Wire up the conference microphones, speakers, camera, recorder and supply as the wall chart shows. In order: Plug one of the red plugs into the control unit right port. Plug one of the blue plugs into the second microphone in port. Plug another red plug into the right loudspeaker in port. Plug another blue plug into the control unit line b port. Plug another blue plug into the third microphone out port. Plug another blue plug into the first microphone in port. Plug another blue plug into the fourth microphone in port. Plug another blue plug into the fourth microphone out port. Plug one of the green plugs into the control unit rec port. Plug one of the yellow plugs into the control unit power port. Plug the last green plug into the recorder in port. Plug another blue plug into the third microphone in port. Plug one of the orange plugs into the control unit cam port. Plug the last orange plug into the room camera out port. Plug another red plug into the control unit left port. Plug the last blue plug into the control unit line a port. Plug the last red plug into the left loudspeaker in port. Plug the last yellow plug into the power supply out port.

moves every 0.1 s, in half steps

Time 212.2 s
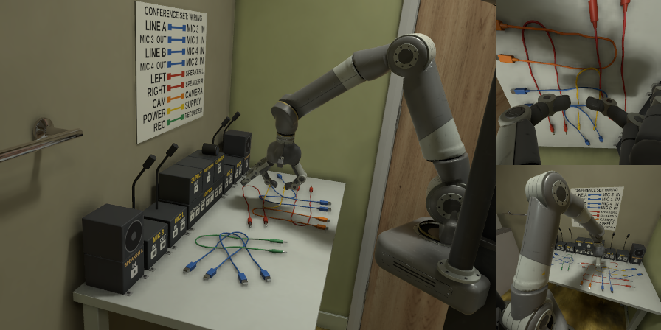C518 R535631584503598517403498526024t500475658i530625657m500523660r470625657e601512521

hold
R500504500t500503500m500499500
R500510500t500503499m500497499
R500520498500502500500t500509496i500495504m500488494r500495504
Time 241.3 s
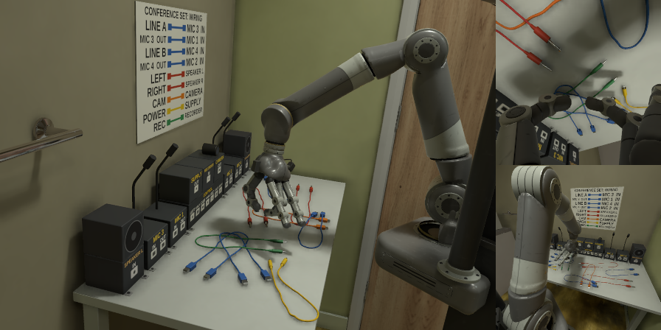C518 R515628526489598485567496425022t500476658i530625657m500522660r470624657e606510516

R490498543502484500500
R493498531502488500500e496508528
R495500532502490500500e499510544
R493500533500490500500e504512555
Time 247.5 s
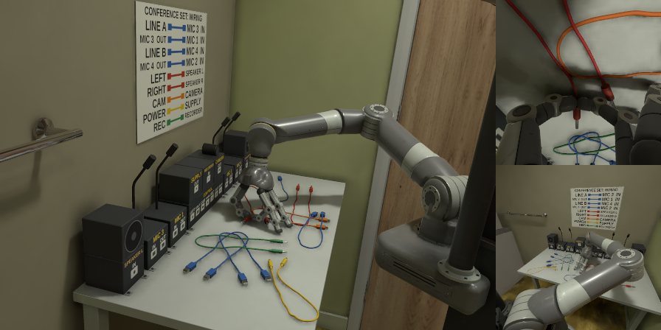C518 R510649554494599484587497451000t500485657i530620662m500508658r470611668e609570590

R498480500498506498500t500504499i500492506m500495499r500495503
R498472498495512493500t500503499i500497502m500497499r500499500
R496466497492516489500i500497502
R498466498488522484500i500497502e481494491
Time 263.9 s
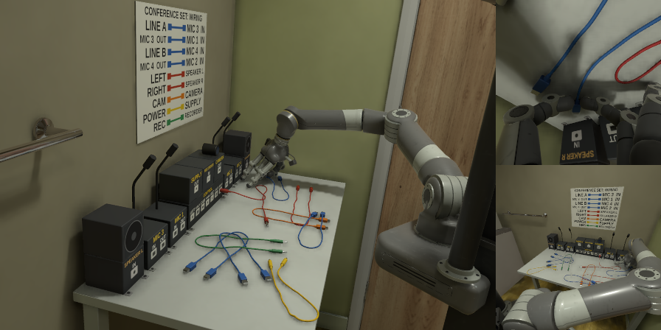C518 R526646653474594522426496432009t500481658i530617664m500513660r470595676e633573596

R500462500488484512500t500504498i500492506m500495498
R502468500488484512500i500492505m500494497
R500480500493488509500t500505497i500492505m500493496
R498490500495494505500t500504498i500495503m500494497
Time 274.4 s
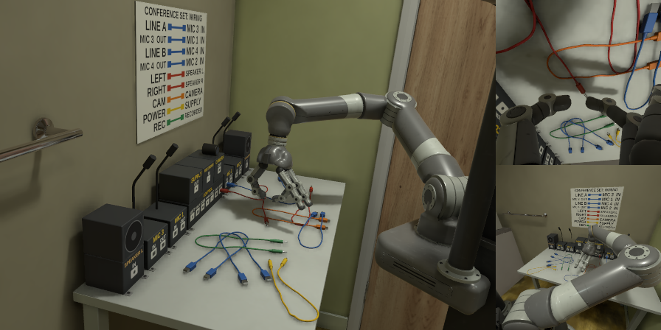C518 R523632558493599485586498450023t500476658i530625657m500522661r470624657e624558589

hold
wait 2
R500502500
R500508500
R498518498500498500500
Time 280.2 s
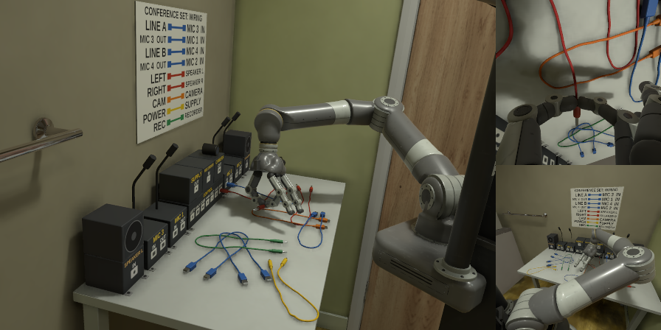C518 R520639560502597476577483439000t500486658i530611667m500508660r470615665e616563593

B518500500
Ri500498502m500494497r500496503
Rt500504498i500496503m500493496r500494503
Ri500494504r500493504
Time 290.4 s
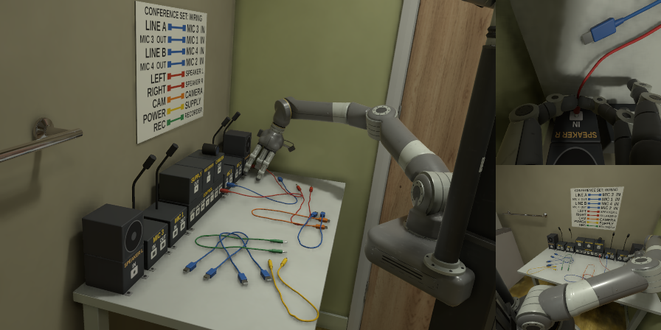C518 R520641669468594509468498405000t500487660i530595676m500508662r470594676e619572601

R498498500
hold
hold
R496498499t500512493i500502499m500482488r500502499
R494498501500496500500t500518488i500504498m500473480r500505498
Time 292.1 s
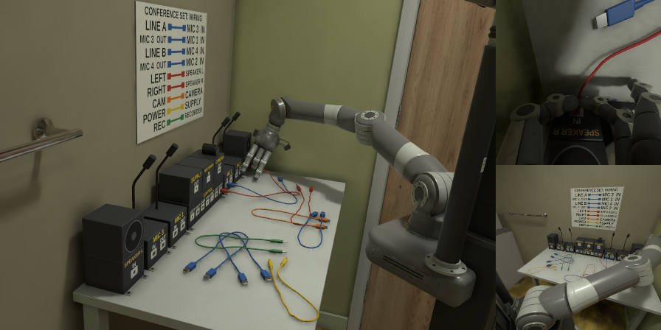C518 R515642672468594505477497403000t500488659i530596676m500509662r470596676e608577600

R465492501t500518486i500502499m500469476r500502499
R467492501t500507493i500513493m500484487r500513493
R471494502t500494499i500520488m500504496r500523486
R478494501502498502500t500489499i500521487m500511498r500521487
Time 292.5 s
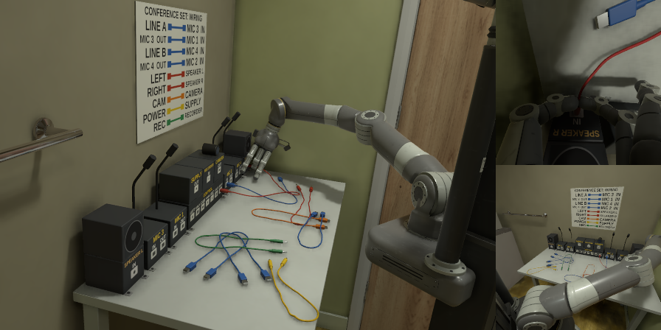C518 R515642672467594505477497403000t500487657i530609669m500511659r470611667e609576600

R486492500500498502500t500487500i500518487m500513500r500516489
R492492499500498500500t500486501i500512490r500510492
R498490500500500500500t500487502i500507494m500504501
R508494499t500494501
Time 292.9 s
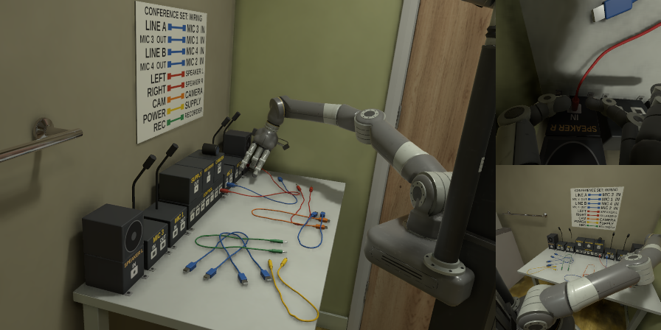C518 R514641671467594505477497403024t500474657i530624657m500522660r470624658e609575600

R518486503t500500501
R514476498t500503501m500499500
R512468488498498500500
R513464478498496498500t500502500
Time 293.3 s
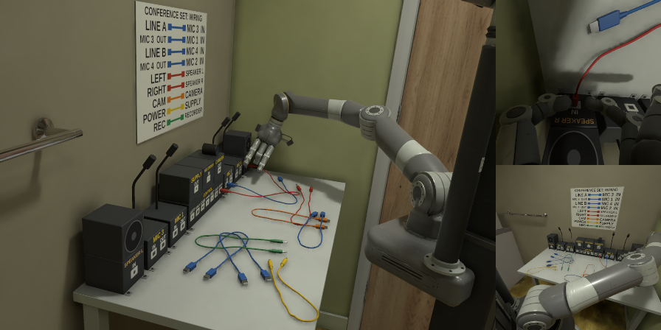C518 R518635670467594504478496403022t500476658i530625657m500521660r470624657e612572600

R512466459500490498500
R505470440500484500500
R499478423500480500500
R495486408500474500500t500501500
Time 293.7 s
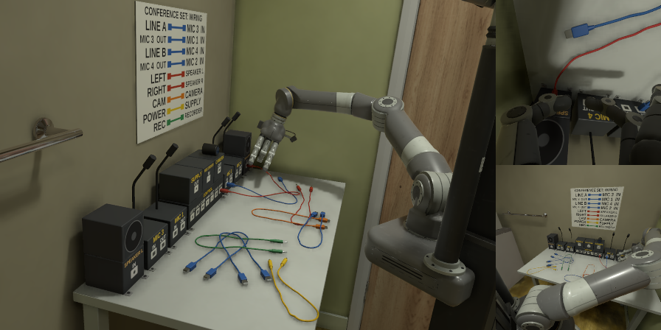C518 R518629655467594501491498400021t500476658i530625657m500521660r470624657e621564598

R493494398498470500500e539478494
R494496394498470500500e533486497
R492498394498470500500
R490498391498470500500
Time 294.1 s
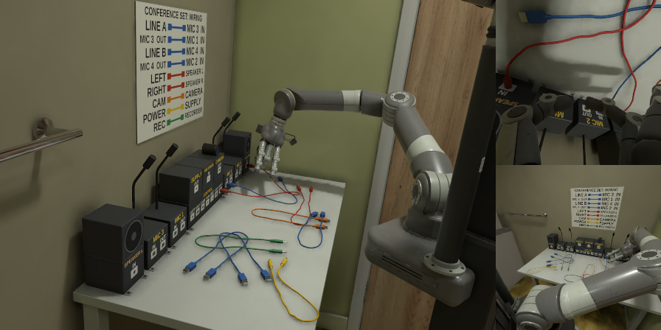C518 R517629631468594493514498401021t500477658i530625657m500521660r470624657e629559597

R490498391498470500500
R490498391498468502500
R490498391498468500500e504496499
R490498393498470500500
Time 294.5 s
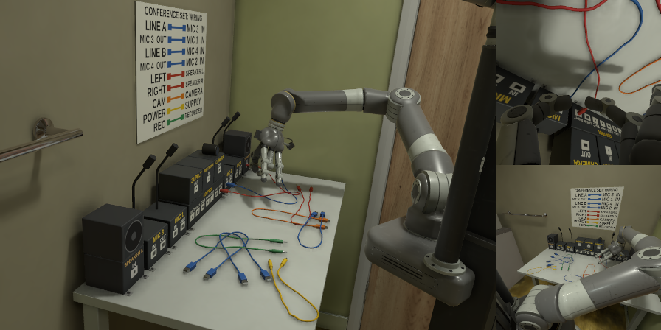C518 R514628607470594486537498407020t500477658i530625657m500521660r470624657e631555595

R490498391498470500500
R492498392498470500500
R490498393498470500500
R490498393498470500500e480500499
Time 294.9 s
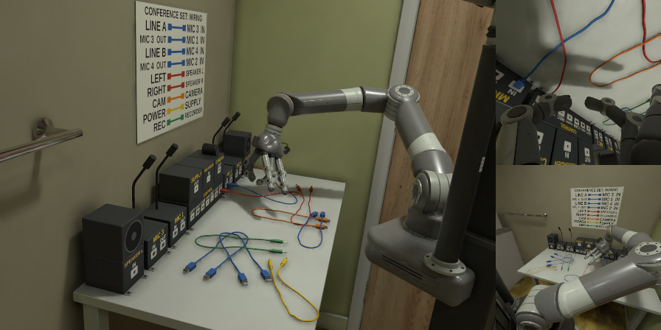C518 R512628582474594479557497418020t500477658i530625657m500521660r470624657e629553594

R490498391498468500500e476502498
R492498394500468500500e470500498
R490498393500470502500
R490498393498470502500
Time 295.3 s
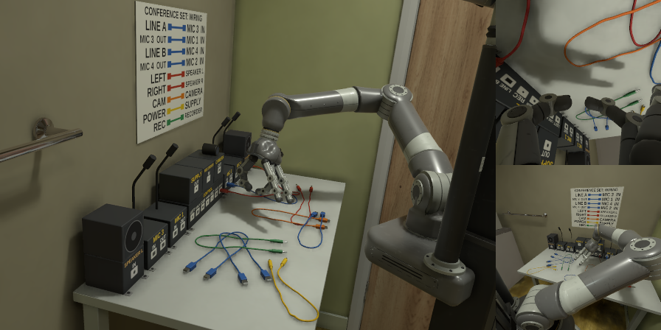C518 R510628558479594474575498434020t500477658i530625657m500521660r470624657e622553593

R490498393498470500500
R490498391498470500500
R492498392498470500500
R492498394500470500500e442506485
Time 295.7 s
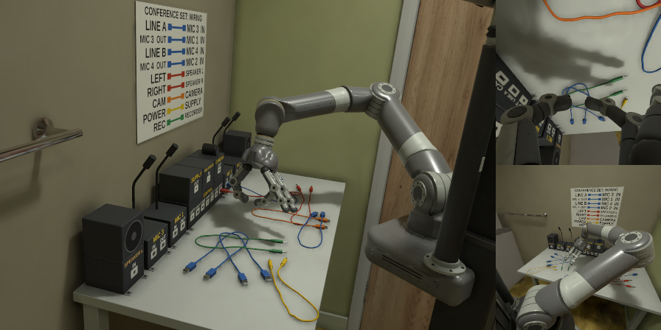C518 R508627534487594469588497453020t500477658i530625657m500521660r470624657e611552590

R490498393500470500500
R490498393498470500500
R490498391498470502500
R490498391498470502500
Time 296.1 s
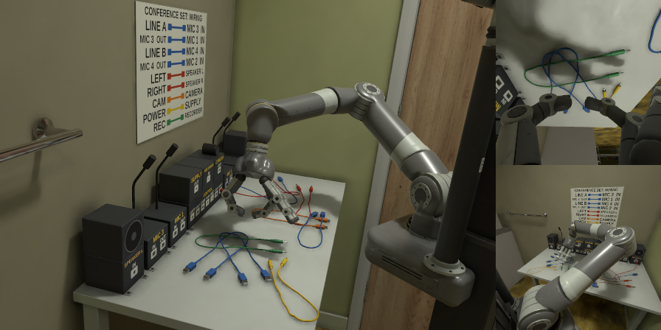C518 R506627509494594467597498476020t500477658i530625657m500521660r470624657e596552585

R490498393500470500500
R489498395500470500500e425510459
R491502400498472502500
R491506410498474502500
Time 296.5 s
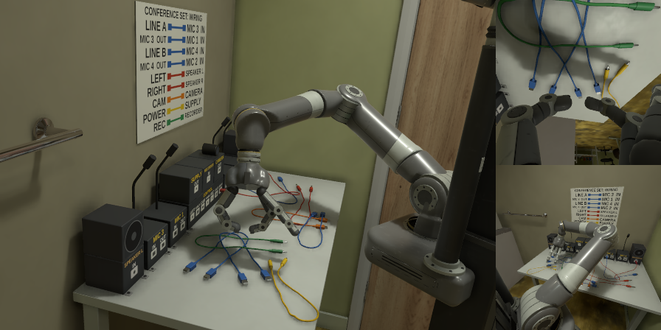C518 R503627486502594466600498498020t500477658i530625657m500521660r470624657e579554575

R495510424500480500500
R495512441500484500500
R497514463498490502500
R499514480498494502500
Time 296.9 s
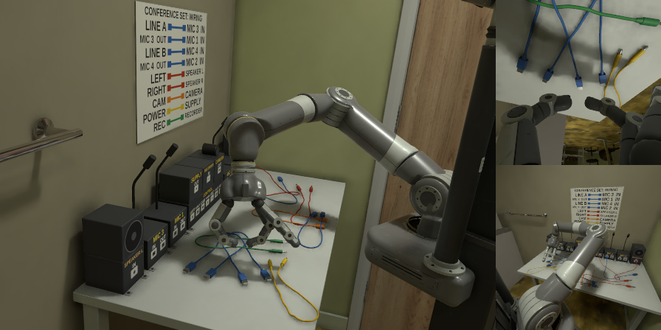C518 R502630475505594466600498509020t500477658i530625657m500521660r470624657e569556567

R499510492
R498506498
hold
hold
hold
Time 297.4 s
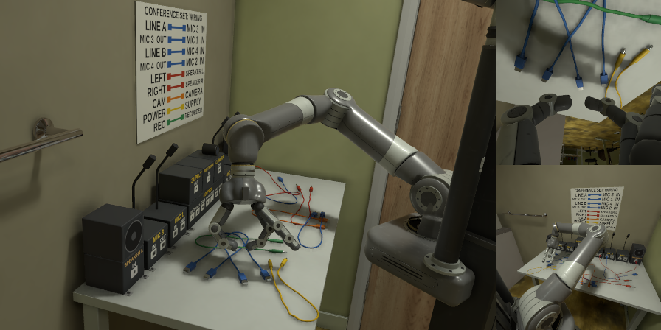C518 R502631474505594466599498510020t500477658i530625657m500521660r470624657e568557567

R500502500
R502508500
R502518498
R500528498500502500500
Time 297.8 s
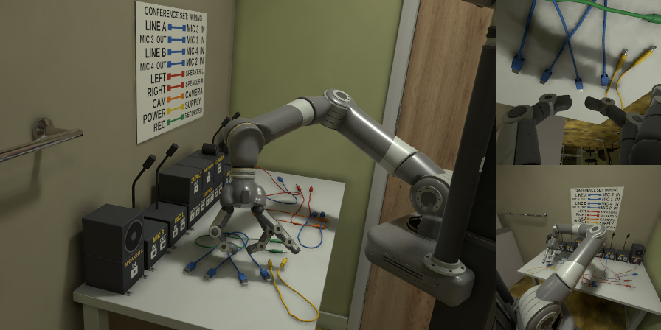C518 R502634474505594466600498510020t500477658i530625657m500521660r470624657e568557567

R500538498
R502542498500502502500e491524507
R502542498
R502538500
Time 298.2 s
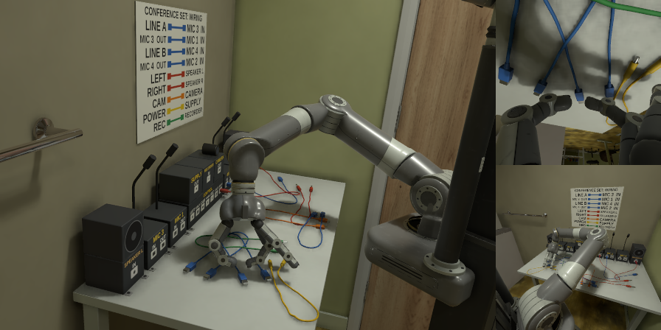C518 R503644474504594466600499508020t500477658i530625657m500521660r470624657e566562569

R502532500
R500524500
R500518500
R500512500
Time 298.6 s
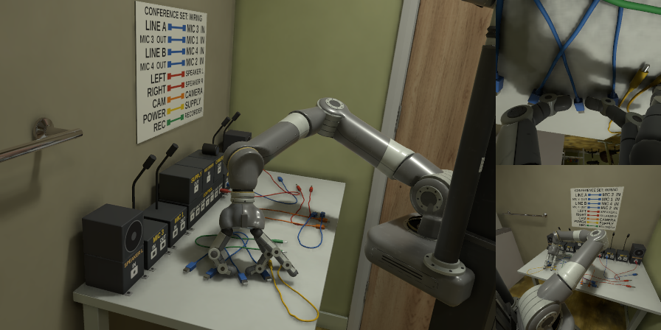C518 R503648474504594466600498508020t500477658i530625656m500520660r470624657e565564569

R500506500
R500506500
hold
R502504500i500498502
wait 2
Rt500504500m500495500
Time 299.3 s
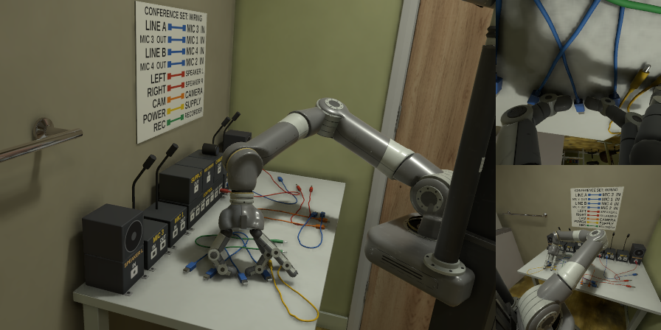C518 R503649474505594466600498508020t500478658i530626656m500520660r470624657e565564568

R502504500i500499501
Rt500504500m500495500
Rt500504500m500495500
Rm500495500
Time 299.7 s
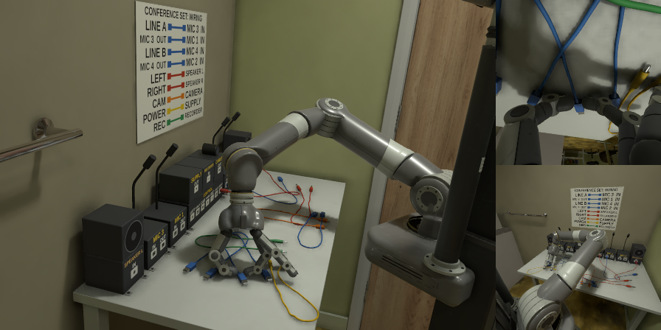C518 R503649474505594466600497508011t500481658i530626656m500516660r470624657e565565568

Rt500499500m500499499
Rt500501499i500497502m500496497r500498502
Rt500503497i500494506m500492495r500493506
R502504500t500505497i500493506m500490495
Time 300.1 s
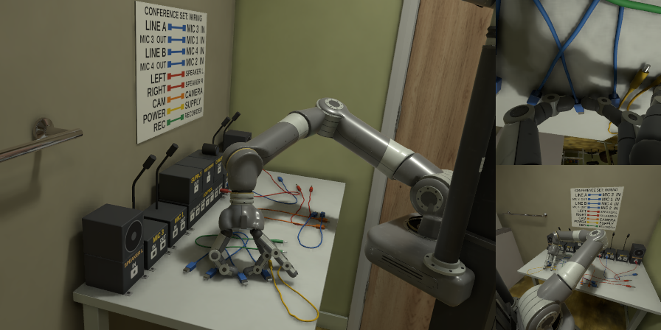C518 R503649474505594466600497508010t500481657i530625656m500515660r470623659e565564568

Ri500493506r500492506
Rt500506497i500493506r500492506
R502504498t500507497i500493506m500490496r500492506
Ri500493506r500492505
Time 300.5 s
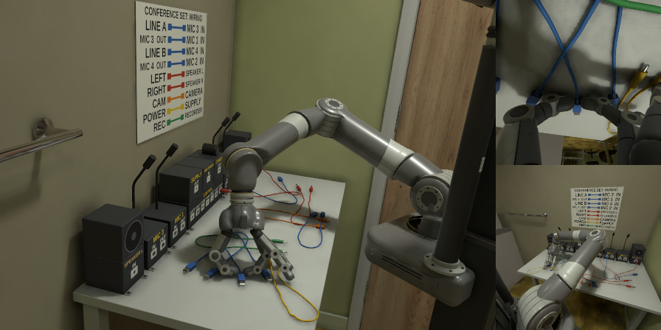C518 R503649474506594466600497509009t500481657i530624657m500513660r470613666e564564568

R502504498m500490495r500492505
R502504498499502504500i500493506r500492505
Rr500492505
Ri500492506r500492505
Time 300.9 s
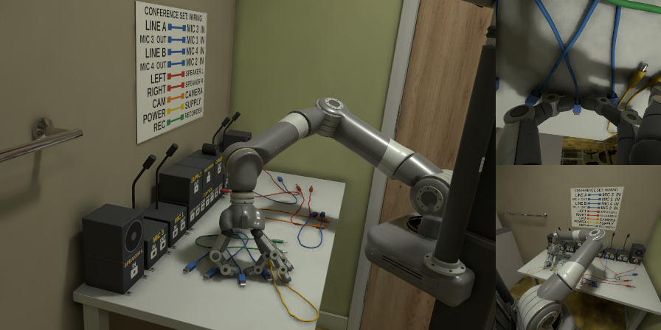C518 R503649473506594467600496509009t500482658i530623658m500513660r470604672e564564568

hold
hold
R498502500
R498496500t500507497m500489494r500499500
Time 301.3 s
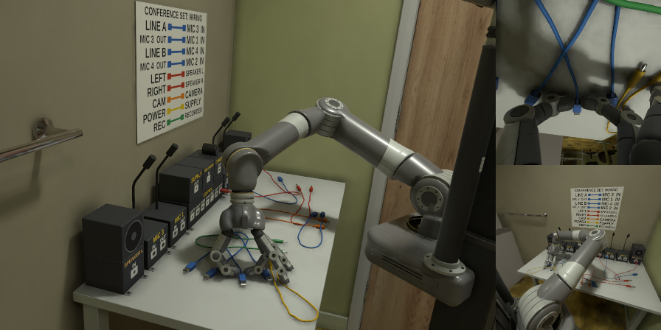C518 R504649473507594467600496509009t500482658i530622659m500513660r470600675e564564568

R498490500
R498484500498504502500i500492506
R498476500499510496500i500492506r500498501
R498468500500514488500t500505497i500492505m500492496r500497501
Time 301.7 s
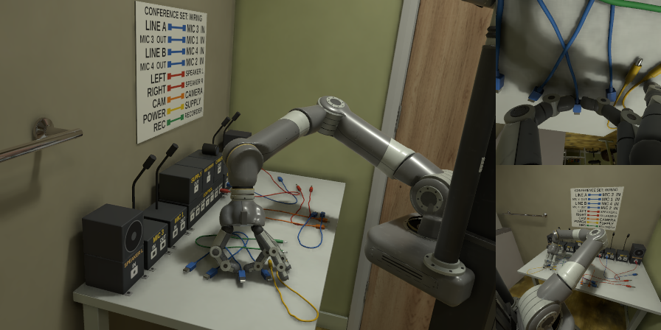C518 R503645473506594466600495505008t500482658i530615664m500513660r470599675e565563568

R498464500500518484500t500504498i500492505m500494497e495494491
R498472502498518484500i500492505r500499500
R498482502499512490500i500494504r500502499
R500492500499506496500i500494504
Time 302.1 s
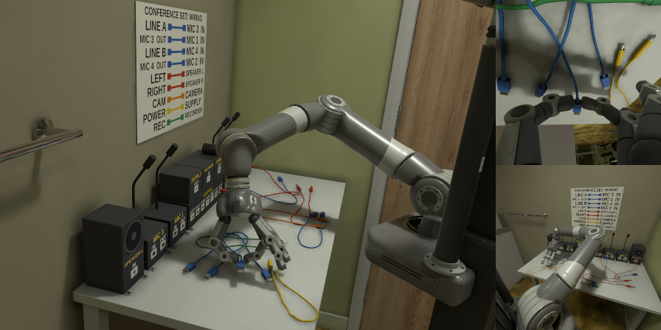C518 R503639474512593465599485493009t500482658i530606670m500513660r470596676e565561566

Ri500494504r500502499
Ri500495503r500502499
R500498500r500502499
hold
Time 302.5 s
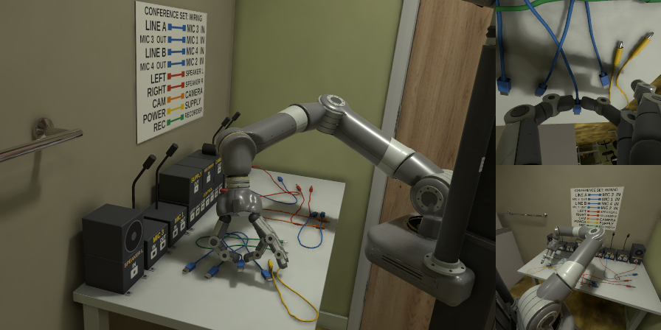C518 R503639473512592464598484492009t500482658i530600674m500513660r470598675e565562567

hold
R500500500500502498500m500493497r500502499
R500500500500506498500t500506497m500490495r500501500
R498500500500516500500i500497501r500498501
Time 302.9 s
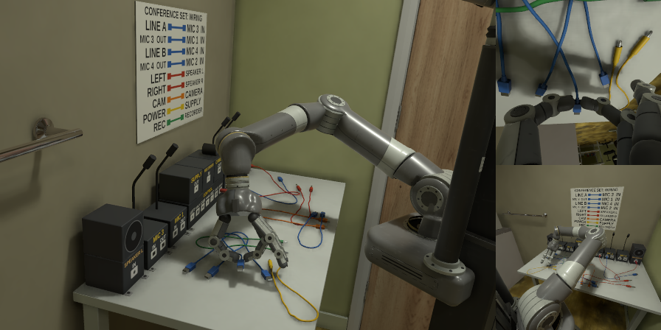C518 R503639473512592464598483490008t500482658i530600674m500513660r470600674e565561567

R498498502502528502500t500507497i500496502r500496502
R497496504502544500500t500508496m500489494
R497496504500556500500t500509495m500486492r500497501
R495496503498562502500t500510494i500498501m500484491e534474515
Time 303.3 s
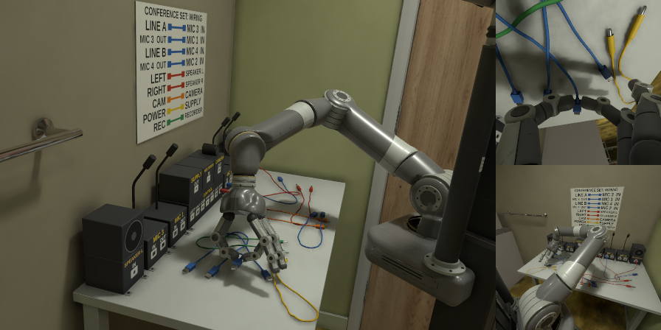C518 R502638474500593463590484460008t500482658i530596676m500513660r470596676e570557569

R493496505500566500500t500512493m500481489
R491496507500568500500t500513492m500480487
R491496507500568500500t500514492m500479487e528450486
R493496509500568500500
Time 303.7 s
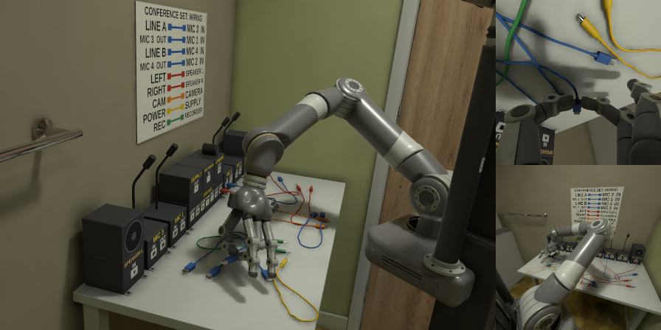C518 R499637475481593468558484420008t500482658i530595676m500513661r470595676e577547568

R491498509500568500500r500499500
R490498513500568500500
R491498519500568500500e520444450
R494498529500566502500e519452454
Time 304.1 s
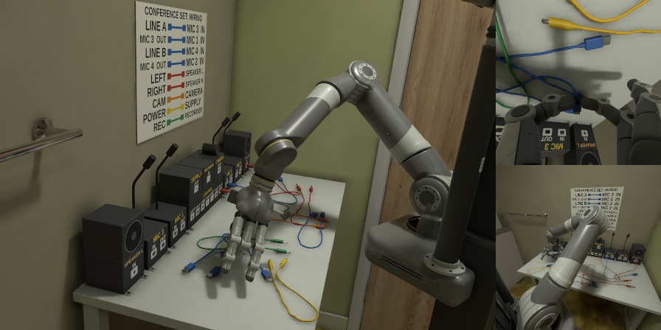C518 R497637479468593482510484402008t500482659i530595676m500513661r470594676e581534558

R498498542500556502500e523460467
R500498557500544500500e529470482
R505498572500532500500e536480503
R510498582500520500500e541486520
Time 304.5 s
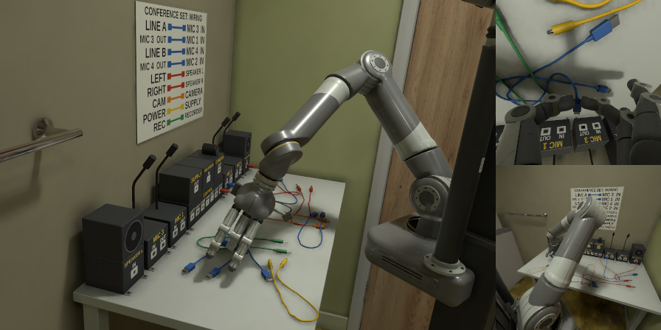C518 R497637491462592494475484404008t500482659i530595676m500513661r470594676e588527554

R512498593500514500500t500513492i500499500m500480487e546490529
R514498595502510498500t500509494i500498501m500485491r500499501e550496534
R512498597502508498500t500506496i500498501m500489494
R512498597500508500500
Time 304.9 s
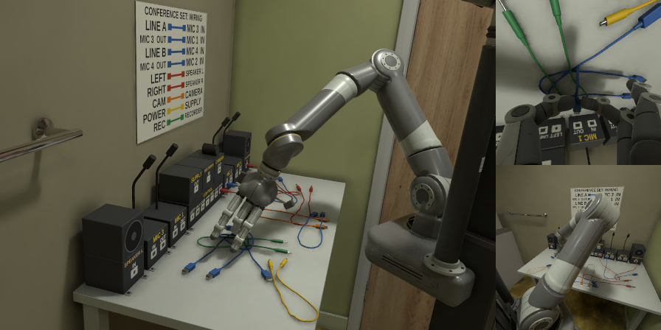C518 R500636512462593498467484407008t500482659i530594677m500513661r470594676e599526562

R514498597500508500500i500500499
R514498597502508500500i500501500r500501500
R514498597502510500500
R514498597500510500500
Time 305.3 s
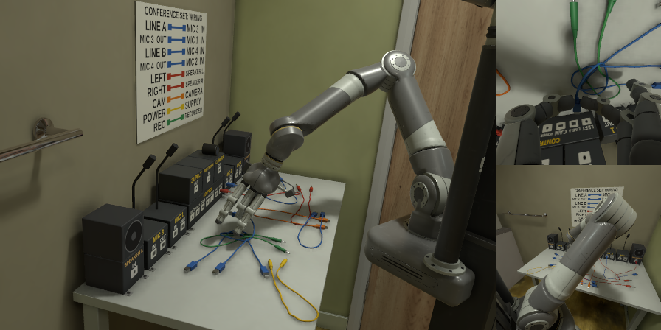C518 R503636534462592500461484409008t500482658i530594677m500513661r470594677e610527568

R514498597500508498500e542514533
R514498597502508498500e538516530
R512498597502508500500
R512498597502510500500
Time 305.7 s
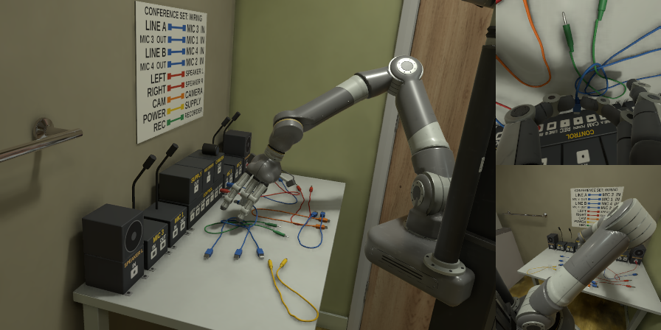C518 R506635556462593503456484412008t500482658i530594677m500513661r470594677e620530575

R514498597500510500500
R514498597500508500500
R514498599502508500500
R512498595502508498500
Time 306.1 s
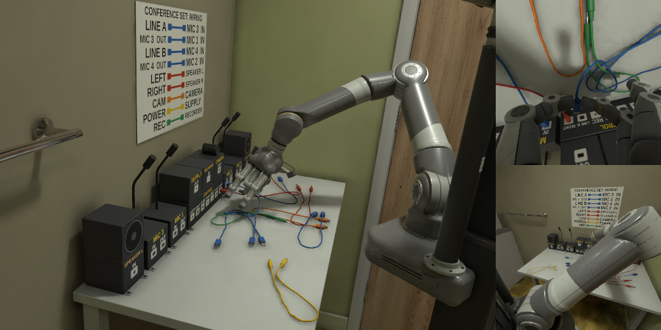C518 R509635578462593505450484415008t500482658i530594677m500513661r470594677e627534579

R511498591502508498500
R508500580e515522522
R500500555502500500500
R488500527502494500500i500500499
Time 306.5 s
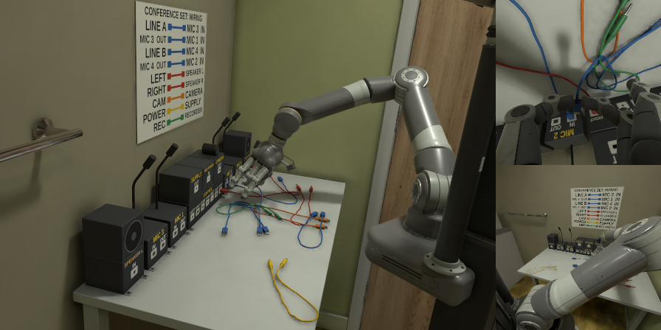C518 R511635595463593507447485416008t500482658i530594677m500513661r470594677e629538584

R475504490502484500500
R467508463502478500500
R459510447504476499500
R454512443507478497500
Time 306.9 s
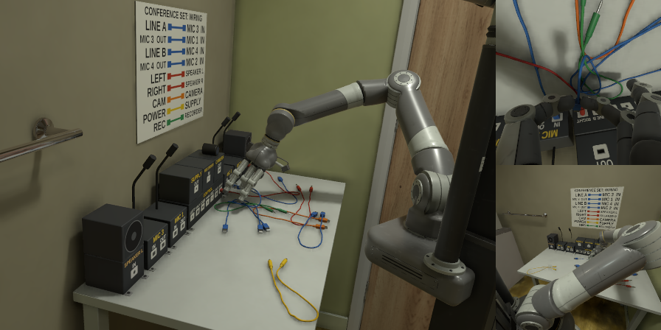C518 R504636589463593503461487409008t500482658i530594676m500513661r470594677e623541586

R456516453509484497500
R462516468510490498500
R470516483511496496500e455504489
R477512494509498497500e467504493
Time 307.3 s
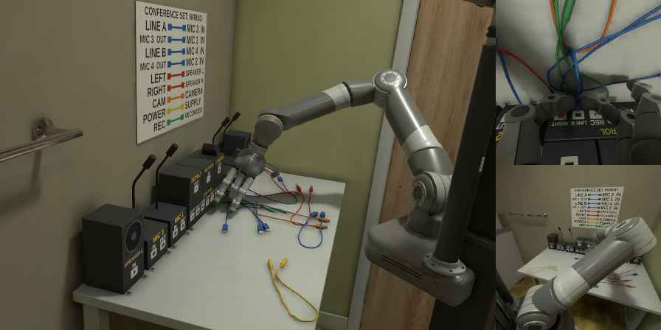C518 R495640582466594506468495405008t500482658i530594676m500513661r470594677e612541583

R486508500504500499500
R494504501
R498502502502502500500
hold
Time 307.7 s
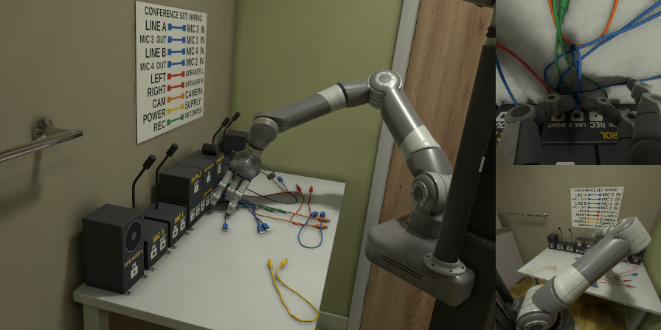C518 R493642582466594509468497405008t500482658i530594676m500513661r470594677e608541583

hold
R500500500
hold
hold
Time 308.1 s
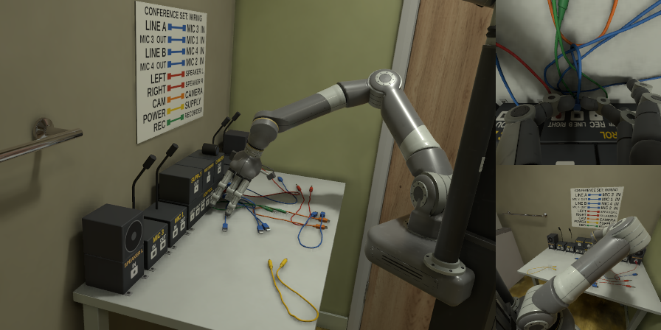C518 R493642582466594509468498405008t500482658i530594676m500513661r470594677e608541582

hold
R500500500500498502500
R498500502501498506500
R497500504502498510500
R498500502502498512500
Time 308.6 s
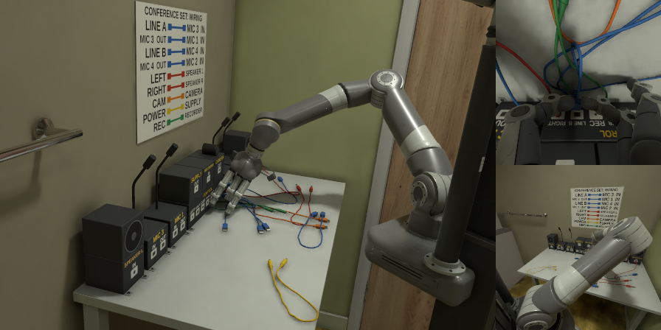C518 R493642582462592510469497405008t500482658i530594676m500513661r470594677e610541583

R498500502502498512500
R498500502501498510500
R498500502501500508500
hold
